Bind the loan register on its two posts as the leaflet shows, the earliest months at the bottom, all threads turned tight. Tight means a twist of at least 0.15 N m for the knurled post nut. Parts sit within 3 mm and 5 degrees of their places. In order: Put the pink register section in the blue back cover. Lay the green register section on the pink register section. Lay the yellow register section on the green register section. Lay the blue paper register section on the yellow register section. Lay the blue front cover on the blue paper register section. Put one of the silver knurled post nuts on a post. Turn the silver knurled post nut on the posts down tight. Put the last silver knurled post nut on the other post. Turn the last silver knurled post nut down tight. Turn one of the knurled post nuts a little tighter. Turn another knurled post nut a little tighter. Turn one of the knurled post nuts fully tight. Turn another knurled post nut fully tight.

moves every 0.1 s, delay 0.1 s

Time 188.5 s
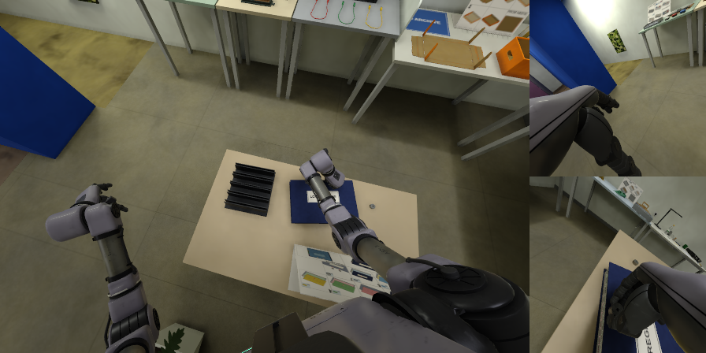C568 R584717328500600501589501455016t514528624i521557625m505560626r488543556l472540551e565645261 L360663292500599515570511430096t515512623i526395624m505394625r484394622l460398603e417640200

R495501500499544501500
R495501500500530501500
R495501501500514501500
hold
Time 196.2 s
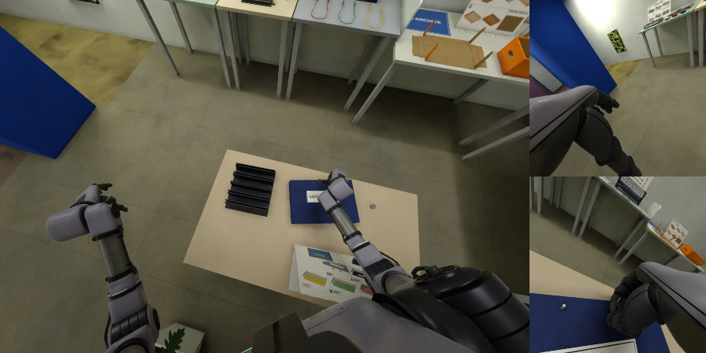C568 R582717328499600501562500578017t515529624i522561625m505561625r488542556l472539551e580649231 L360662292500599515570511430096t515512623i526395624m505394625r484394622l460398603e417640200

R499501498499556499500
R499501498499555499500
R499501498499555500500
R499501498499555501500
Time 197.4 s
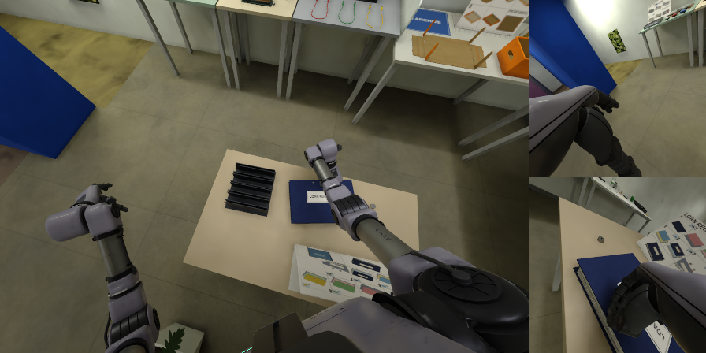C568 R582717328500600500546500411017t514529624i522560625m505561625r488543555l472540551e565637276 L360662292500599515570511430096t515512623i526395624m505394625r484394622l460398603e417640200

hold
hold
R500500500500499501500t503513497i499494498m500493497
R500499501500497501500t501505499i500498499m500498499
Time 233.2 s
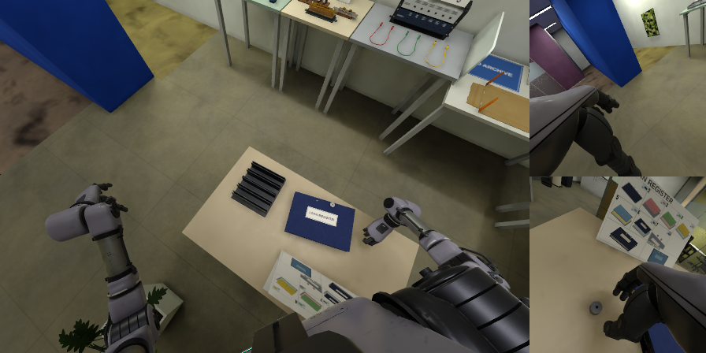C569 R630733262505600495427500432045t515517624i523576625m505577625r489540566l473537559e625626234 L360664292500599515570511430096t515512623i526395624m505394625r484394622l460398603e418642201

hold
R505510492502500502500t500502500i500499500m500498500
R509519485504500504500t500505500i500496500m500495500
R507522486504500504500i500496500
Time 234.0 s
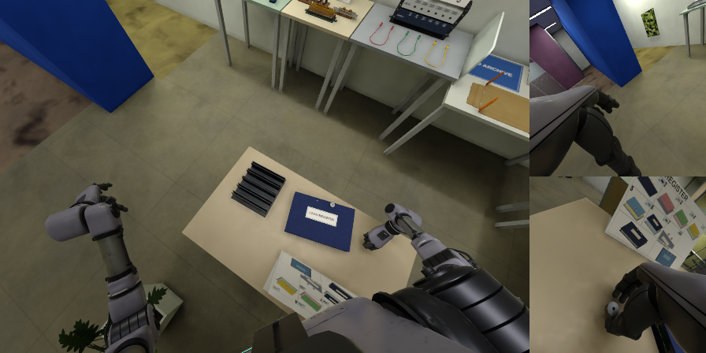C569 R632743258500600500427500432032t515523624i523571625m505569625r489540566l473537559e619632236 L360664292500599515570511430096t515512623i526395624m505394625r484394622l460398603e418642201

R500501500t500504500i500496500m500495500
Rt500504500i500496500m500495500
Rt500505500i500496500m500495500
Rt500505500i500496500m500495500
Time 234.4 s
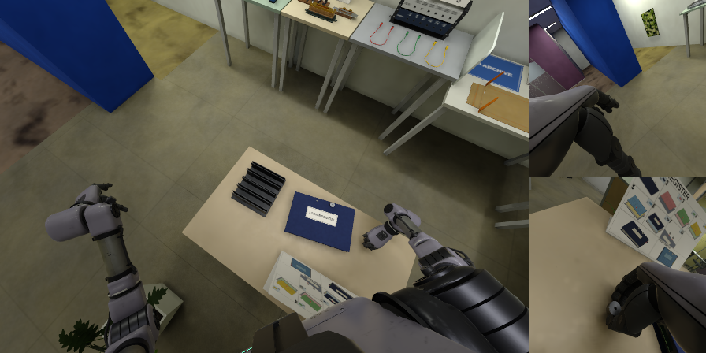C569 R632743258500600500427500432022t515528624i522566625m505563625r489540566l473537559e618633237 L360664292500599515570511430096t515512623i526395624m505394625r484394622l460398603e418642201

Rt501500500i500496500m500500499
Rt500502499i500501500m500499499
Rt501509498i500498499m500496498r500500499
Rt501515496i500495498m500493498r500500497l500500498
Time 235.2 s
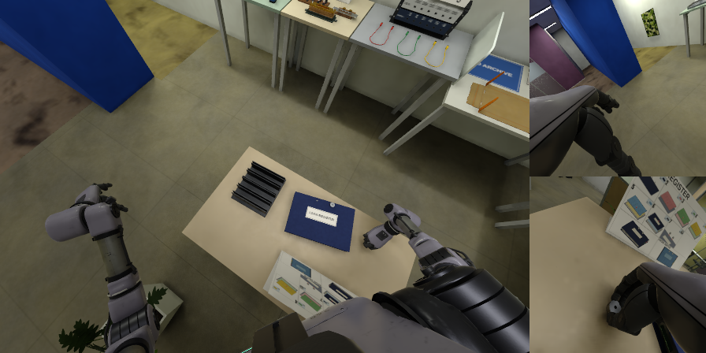C569 R632743258500600500427500432018t515530624i522564625m505562625r489540563l473537557e619632236 L360664292500599515570511430096t515512623i526395624m505394625r484394622l460398603e418642201

R501475501501499500500r500500497l500500498
R498466504
R487464511500496501500t501512496i500494498m500492497r500501497l500501498
R475468519500492501500t501514496i499493498r500501497l500501498
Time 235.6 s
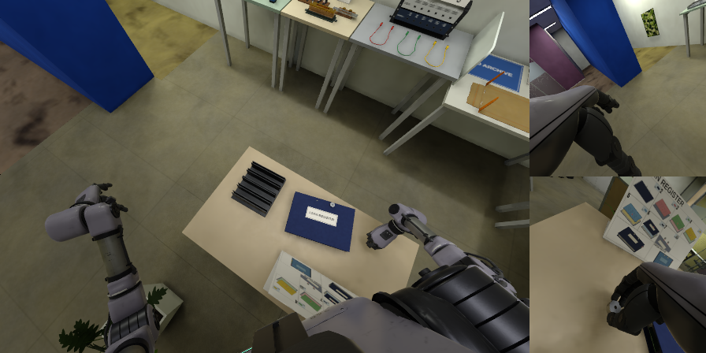C569 R632732259501600500428501431018t515530624i522564625m505562625r489540560l473537555e631620230 L361664292500599515570510430096t515512623i526395624m505394625r484394622l460398603e418642201

R465480526500489501500t501516495i499492498m500491496l500501498
R461492530500487501500t501517495r500501498l500501498
R458500533500486501500
R458501533500486500500t501515496i499493498m500492497r500502499l500501499
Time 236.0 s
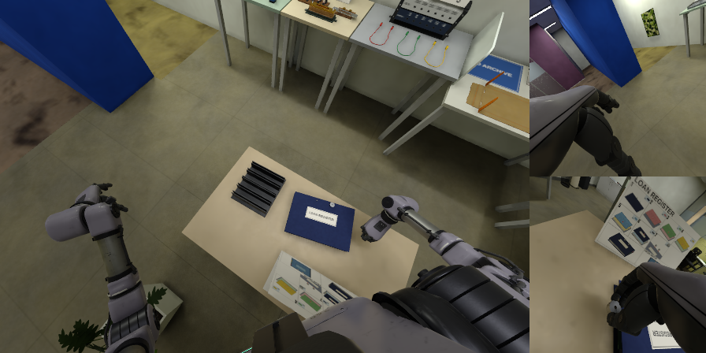C569 R617724270500600501440500420017t515530624i522563625m505562625r488541557l473539552e627624233 L360664292500599515571511430096t515512623i526395624m505394625r484394622l460398603e418642201

R458501533500486499500t501516495i499492498m500491497l500501499
R459501533500486499500
R457502534500486500500m500491496
R459502533500486500500
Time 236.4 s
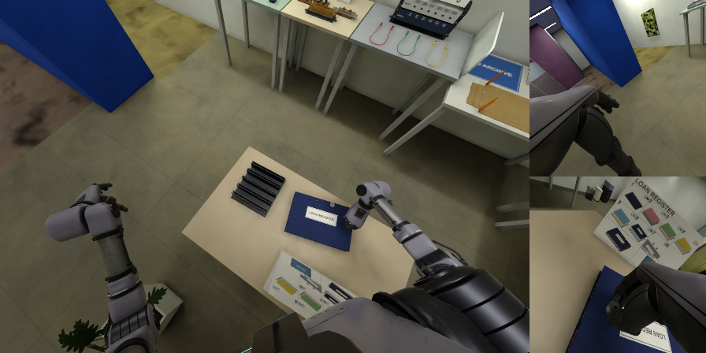C569 R602725282500600501456501410017t515530624i522563625m505562626r488543556l472540551e614636237 L360664292500599515571511430096t515512623i526395624m505394625r484394622l460398603e418642201

R458502533500486500500t501515496i500493498
R458501533500486499500t502517495
R460501532500486499500
R462501530500487500500
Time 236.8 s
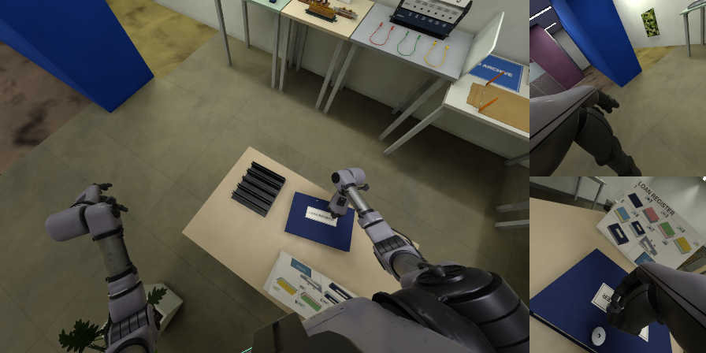C569 R583725297500600500477500403017t515530624i522563625m505561625r488543556l472540551e587647250 L360664292500599515571511430096t515512623i526395624m505394625r484394622l460398603e418642201

R467501525500489500500t501517495
R474501520500491499500
R481501514500493499500t501514496m500493497
R487501510t501512496i500494498
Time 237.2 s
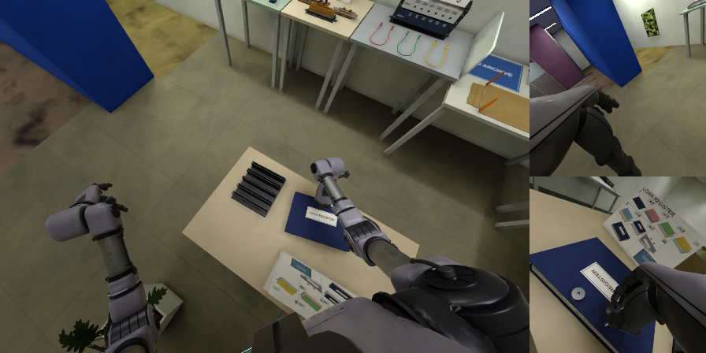C569 R571726306500600500490500400017t515530624i522563625m505561625r488543556l472540551e574648258 L360664292500599515571511430096t515512623i526395624m505394625r484394622l460398603e418642201

R495500505500498500500t501511497m500494498
Ri500495499
R500500500
hold
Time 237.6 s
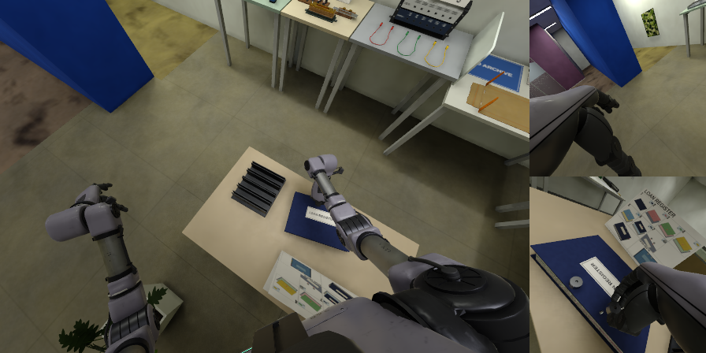C569 R568726309500600500495500400018t515530624i522563625m505562626r488543556l472540551e570647261 L360664292500599515570511430096t515512623i526395624m505394625r484394622l460398603e418642201

hold
R501502500
R502505499
R502506499
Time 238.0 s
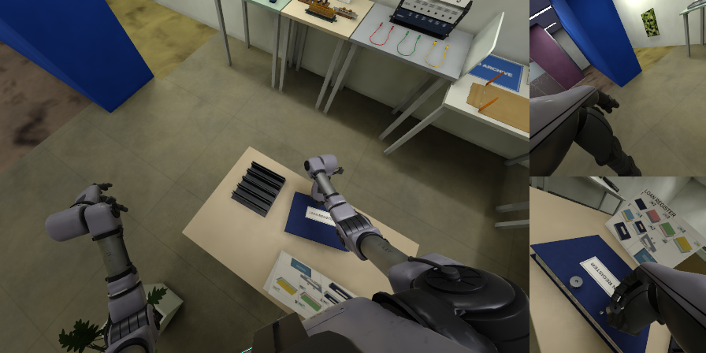C569 R568727309500600500494500400018t515530624i522563626m505562626r488543556l472540551e569647262 L360664292500599515570511430096t515512623i526395624m505394625r484394622l460398603e418642201

R502505499
R502505500501500499500
R501506500
R501506500
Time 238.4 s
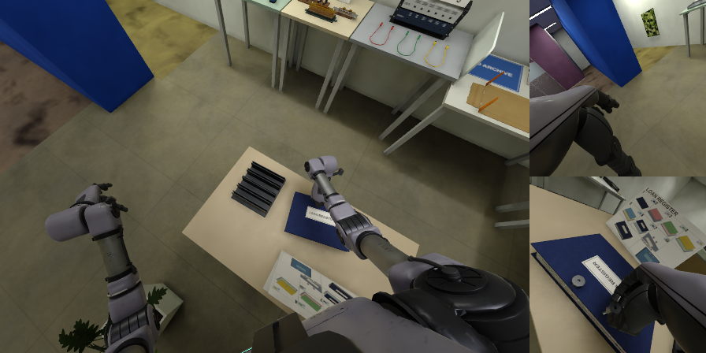C569 R569729308500600501494501400018t515530624i522563626m505562626r488543556l472540551e569647262 L360664292500599515570511430096t515512623i526395624m505394625r484394622l460398603e418642201

R501505500
R502505500500501500500
R501505500
R500505500
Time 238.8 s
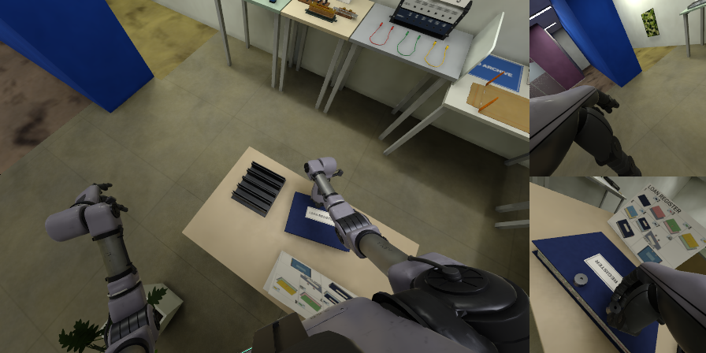C569 R569731308501600500494501400018t515530624i522563626m505562626r488543556l472540551e568646263 L360664292500599515570511430096t515512623i526395624m505394625r484394622l460398603e418642201

R500504500
R500504500
R500504500
R499504500
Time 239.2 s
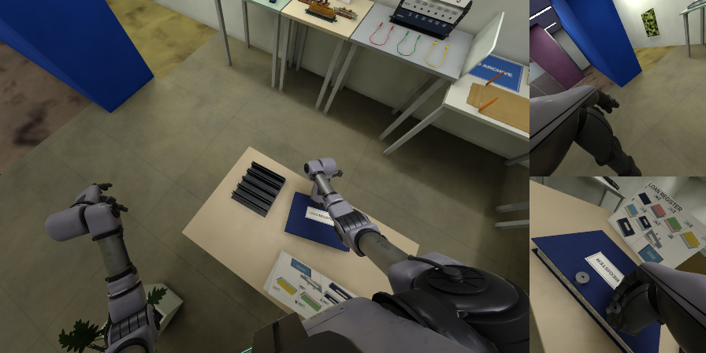C569 R569733308500600500494501400018t515530624i522563626m505562626r488543556l472540551e567646265 L360664292500599515570511430096t515512623i526395624m505394625r484394622l460398603e418642201

R500503500
R500503499
Rt500513497i500494498
Rt500515496i500493497m500493497
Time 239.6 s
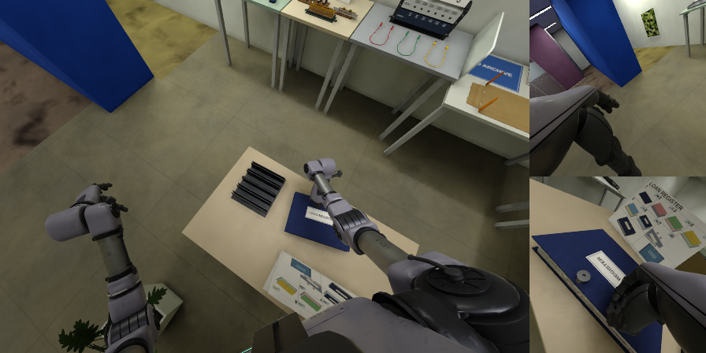C569 R569734308500600500494501400018t515530624i522563625m505561625r488543556l472540551e567646265 L360664292500599515570511430096t515512623i526395624m505394625r484394622l460398603e418642201

Rt500516495
Rt501517495i500493498m500492497
R499502499
hold
R499502499500504500500
R500502499500512501500
R500502499500526501500
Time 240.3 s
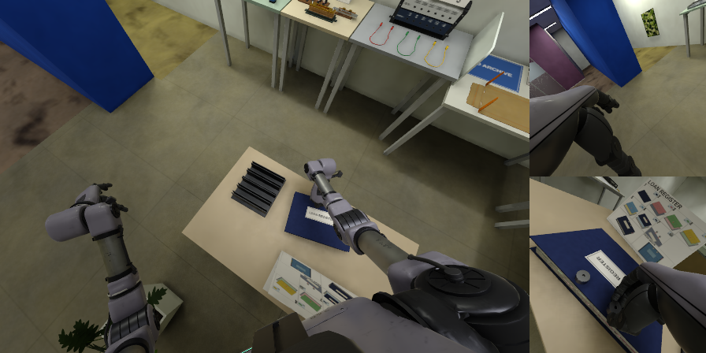C569 R569734308500600501486501401017t515530624i522563625m505561625r488543556l472540551e568645265 L360664292500599515570511430096t515512623i526395624m505394625r484394622l460398603e418642201

R500502499500541500500
R500502499500551500500
R500502499500555501500
R500502499501555501500
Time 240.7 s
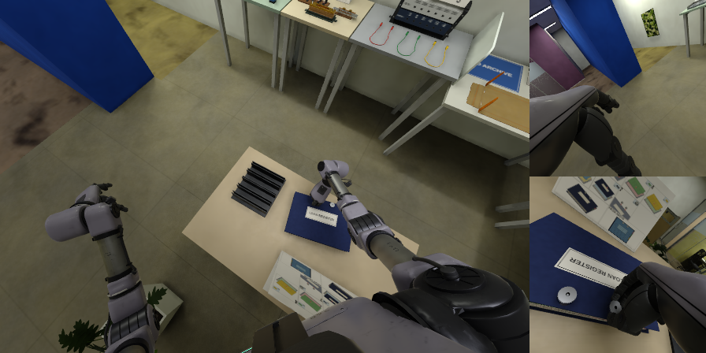C569 R569734308501600500429501429017t514530624i522563625m505561625r488543556l472540551e582646260 L360664292500599515570511430096t515512623i526395624m505394625r484394622l460398603e418642201

R500502499501557501500
R500502499501556501500
R500502499501556502500
R500502499501556502500
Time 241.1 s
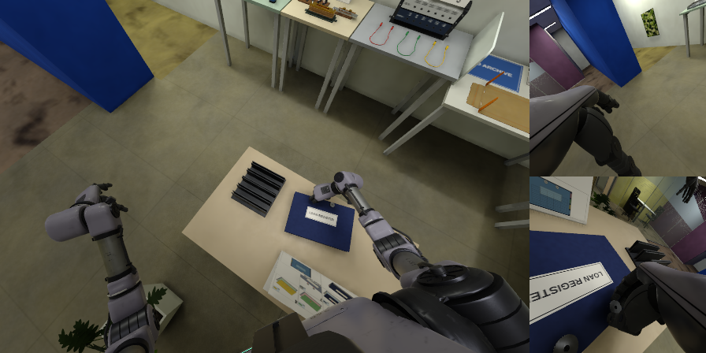C569 R569734308501600500400501501017t514530624i522563625m505561625r488543556l472540551e598645242 L360664292500599515570510430096t515512623i526395624m505394625r484394622l460398603e418642201

R500502499501556501500
R500502499500554501500
R500502499501551501500
R500502499501549500500
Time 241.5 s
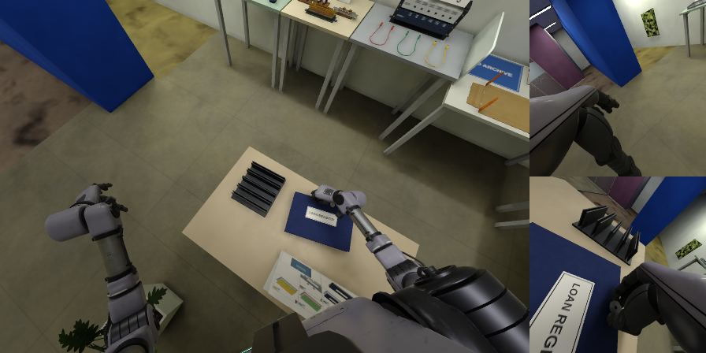C569 R569734308500600499429501570017t514530624i522563625m505561625r488543556l472540551e599645224 L360664292500599515570511430096t515512623i526395624m505394625r484394622l460398603e418642201

R500502499501545500500
R500502499501541500500
R500502499501539500500
R499502499501539499500
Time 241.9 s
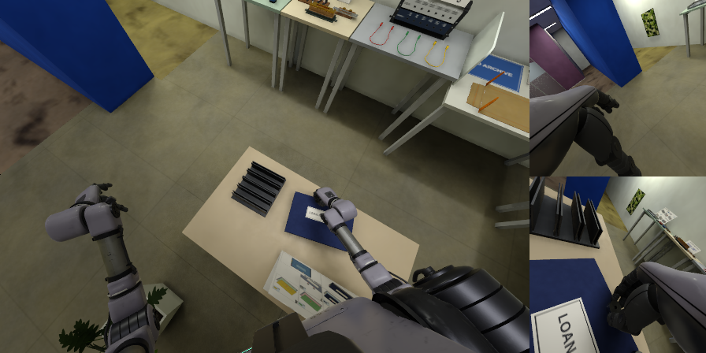C569 R569734308499600500481500598017t514530624i522563625m505561625r488543556l472540551e587648215 L360664292500599515570511430096t515512623i526395624m505394625r484394622l460398603e418642201

R499502499501542499500
R500502499500545500500
R500502499500550500500
R500502499500554500500
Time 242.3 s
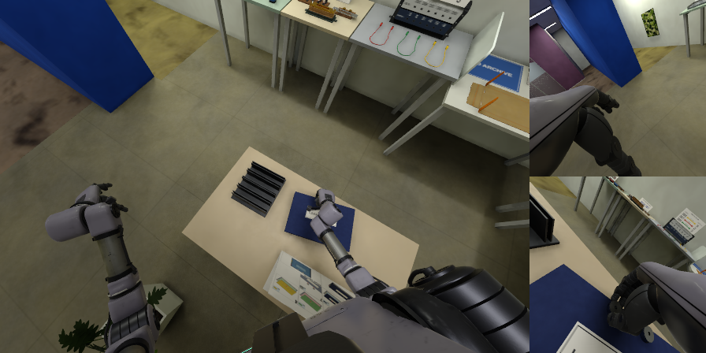C569 R569734308499600500533500594017t514530624i522563625m505561625r488543556l472540551e579650213 L360664292500599515570511430096t515512623i526395624m505394625r484394622l460398603e418642201

R500502499500556499500
R500502499500556499500
R500502499500555499500
R500502499500555500500
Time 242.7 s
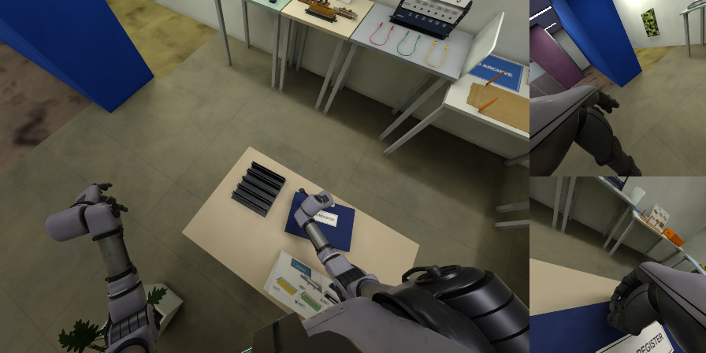C569 R569734309500600501590500543017t514530624i522563625m505561625r488543556l472540551e565653222 L360664292500599515571511430096t515512623i526395624m505394625r484394622l460398603e418642201

R500502499499556500500
R500502499499555500500
R500502499499556500500
R500501499499553501500
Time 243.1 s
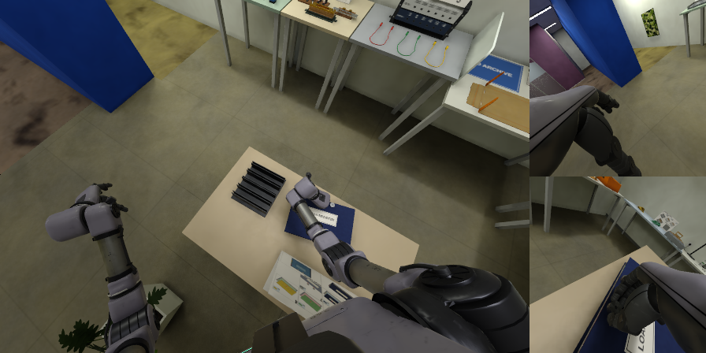C569 R569735309500600502591501457017t514530624i522563625m505561625r488543556l472540551e557652246 L360664292500599515570511430096t515512623i526395624m505394625r484394622l460398603e418642201

R499501499499547501500
R499501499499536500500
R499501499499519500500
hold
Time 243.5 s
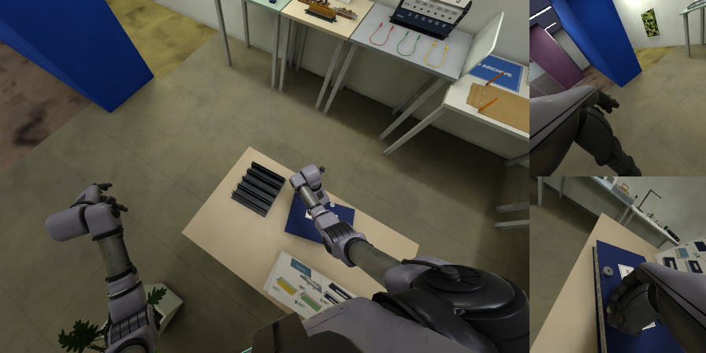C569 R569734309501600501560501420017t514530624i522563625m505561625r488543556l472540551e558649256 L360664292500599515570511430096t515512623i526395624m505394625r484394622l460398603e418642201

Rt503516495i499492497
hold
R499500500500500500500
hold
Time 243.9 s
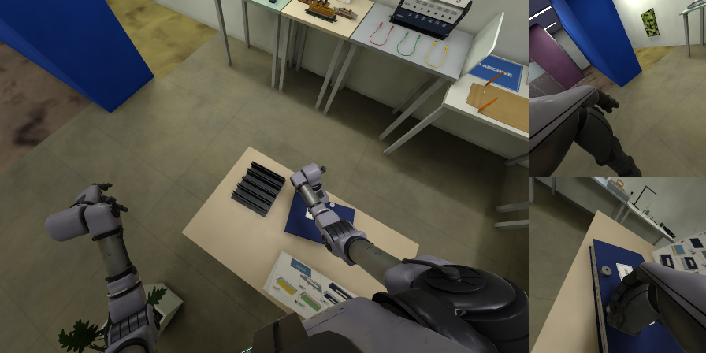C569 R569734309501600501558501419017t515530624i522563625m505561625r488543556l472540551e558649258 L360664292500599515570511430096t515512623i526395624m505394625r484394622l460398603e418642201

hold
R500500500
Rt501511497i500494498m500494498
R500501499500499500500t500503499i500498499m500498499
R500501499499497500500t500499500i500501500m500501500
R499498499499493500500
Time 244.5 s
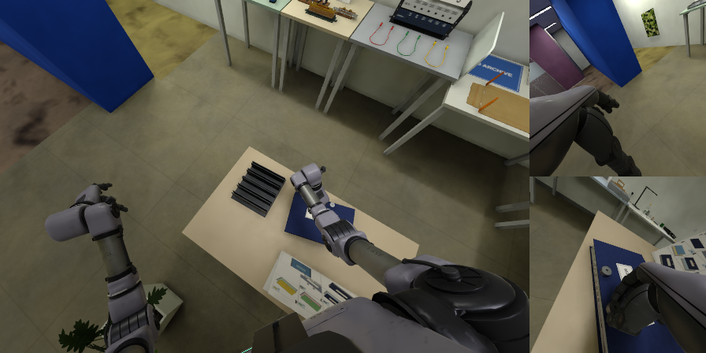C569 R569734308501600501559501419018t515529624i522564625m505561625r488543556l472540551e558649257 L360664292500599515570511430096t515512623i526395624m505394625r484394622l460398603e418642201

R499494499500488500500i500501500m500501500
R500492499500484500500t500499500i500501500m500501500
R500493500500478500500t500497500i500503500m500503500
R500496501500465500500t500493500i501507500m500509500r500499503l500499503
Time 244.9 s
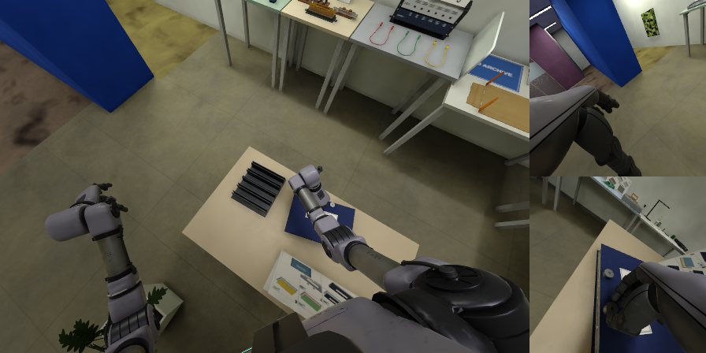C569 R569732308500600500576500435022t515528624i522566625m505563625r488543556l472540551e558651251 L360664292500599515570511430096t515512623i526395624m505394625r484394622l460398603e418642201

R500499500500453500500t500493500i501508500m500510500r500498506l500499504
R500500498500447500500r500497507l500499504
R500500499501445499500r500498506l500499505
R500500500501445499500r500499504l500499504
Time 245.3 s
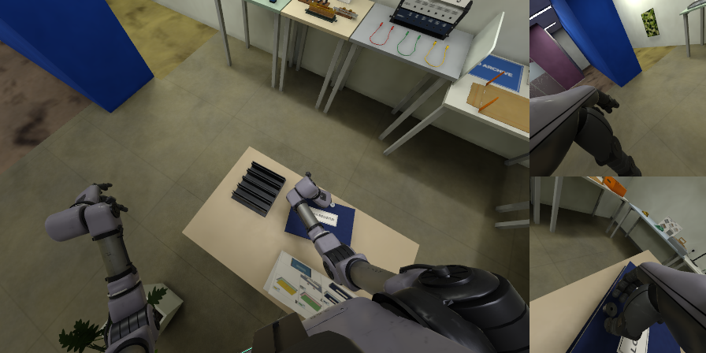C569 R569731308500600500600500501037t515521624i523573625m505573625r489540563l473539556e559653234 L360664292500599515570510430096t515512623i526395624m505394625r484394622l460398603e418642201

R500500500501446500500r500500503l500499504
R501500500501447500500
R501500500501446500500
R500500500501445501500
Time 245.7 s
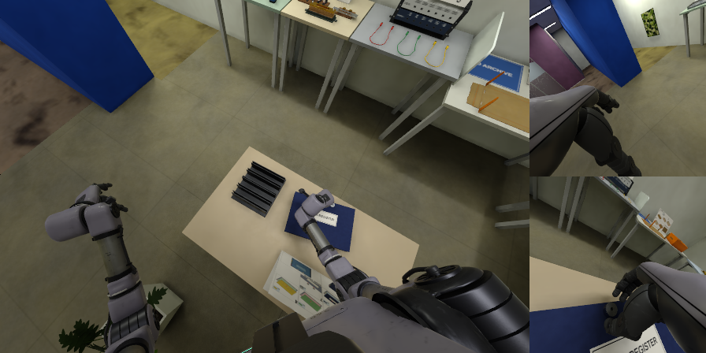C569 R569731308501600499571500571038t515521624i523574625m505573625r489540566l473538559e569652217 L360664292500599515570510430096t515512623i526395624m505394625r484394622l460398603e418642201

R500500500501446501500
R501500500501448501500
R500500500501452501500
R500499501501457501500
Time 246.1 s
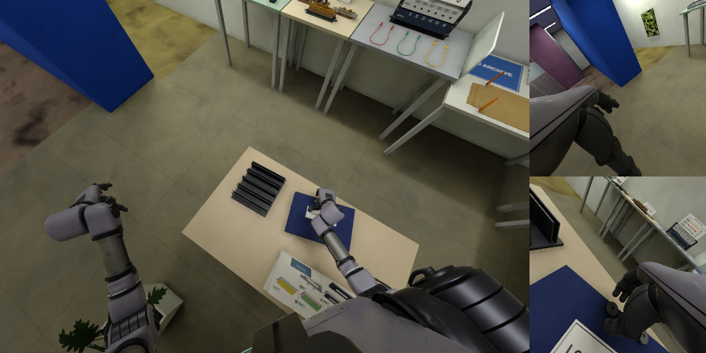C569 R569731308501600500504500600038t515521624i523574625m505573625r489540566l473538559e583649212 L360664292500599515570510430096t515512623i526395624m505394625r484394622l460398603e418642201

R501499501500461501500
R501499501500461501500
R500500501500461501500
R500500501500458501500
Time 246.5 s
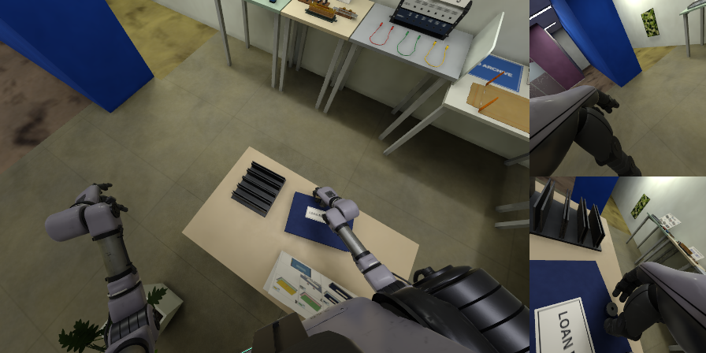C569 R569732308501600501450500587038t515521624i523574625m505573625r489540566l473538559e595646217 L360664292500599515570511430096t515512623i526395624m505394625r484394622l460398603e418642201

R500499501499453501500
R500498501499450501500
R499498501499447501500
R499499502499446501500
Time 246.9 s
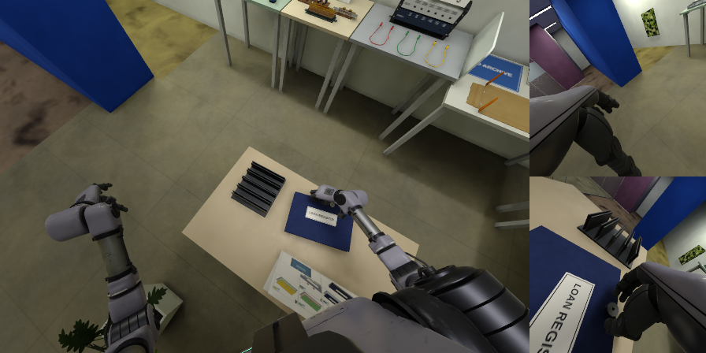C569 R569731308501600501409501542038t515521624i523574625m505573625r489540566l473538559e603643228 L360664292500599515570511430096t515512623i526395624m505394625r484394622l460398603e418642201

R499499501499446501500
R499499501498445500500
R500499501498445500500
R499499501498446500500
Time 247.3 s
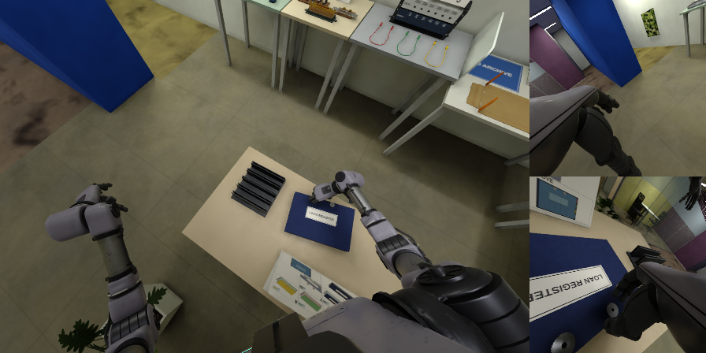C569 R569732308500600502409501458038t515521624i523574625m505573625r489540566l473538559e593645250 L360664292500599515571511430096t515512623i526395624m505394625r484394622l460398603e418642201

R499499500499445499500
R499499500499446499500
R499499500498449499500
R499499501498456498500
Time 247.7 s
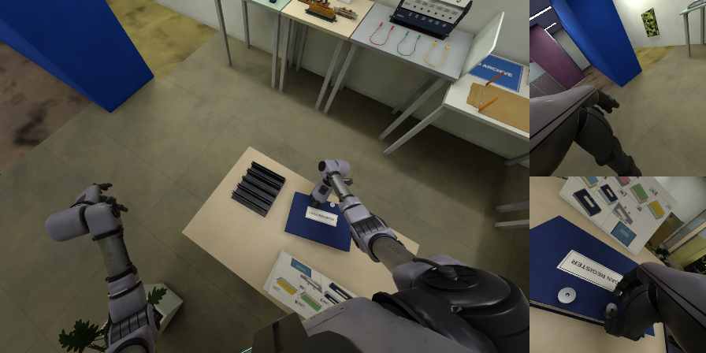C569 R569731308499600501463501407038t515521624i523574625m505573625r489540566l473538559e576646262 L360664292500599515571511430096t515512623i526395624m505394625r484394622l460398603e418642201

R499499500499466498500
R500499499499482499500
R500500500500494499500
R500500501
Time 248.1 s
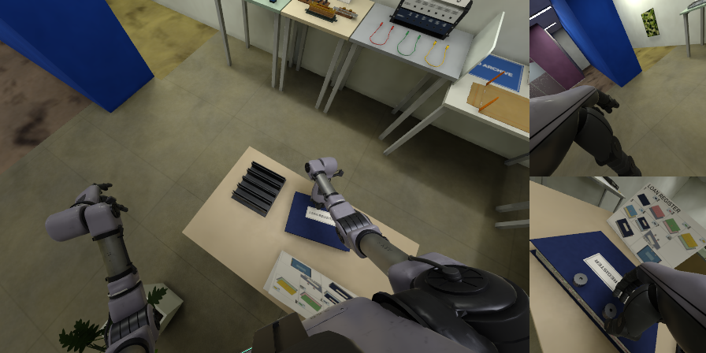C569 R569731308500600501494501400038t515521624i523574625m505573625r489540566l473538559e569647263 L360664292500599515570511430096t515512623i526395624m505394625r484394622l460398603e418642201

hold
R500501500t500502500i500499501m500498500
R501506500500501500500t500505500i500496501m500495500
R500511499m500495500
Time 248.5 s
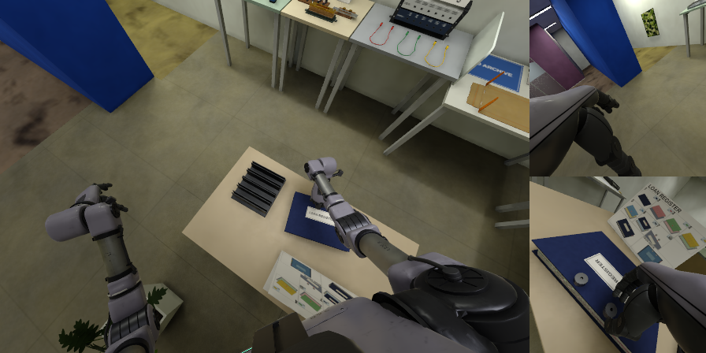C569 R569732308500600501494501400037t515521624i523573625m505573625r489540566l473538559e568647263 L360664292500599515570511430096t515512623i526395624m505394625r484394622l460398603e418642201

R500510499500502500500t500505500i499494500m500495500
R500506500t500504500i499493500m500495500
R501503500500501500500t500504500i499493500m500495500
R500502500500501500500t500499500i499493500m500495500
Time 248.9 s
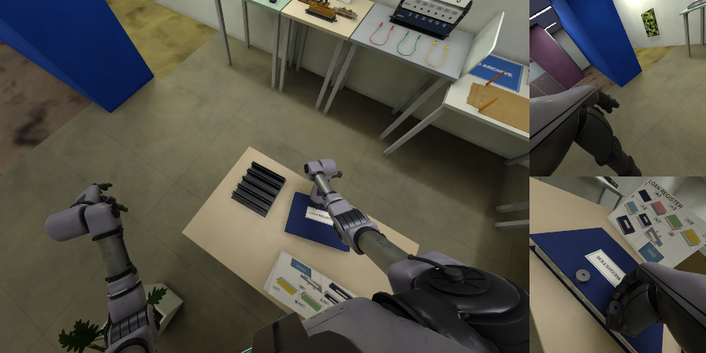C569 R569735308500600500492500400024t515527625i522567626m505565625r489540566l473538559e567645266 L360664292500599515570511430096t515512623i526395624m505394625r484394622l460398603e418642201

R500502500500502500500i499492499m500495500
R500502500i499491499m500495500
R500502500501503500500i499490499m500495500
R500502500501505500500i499494499m500497500
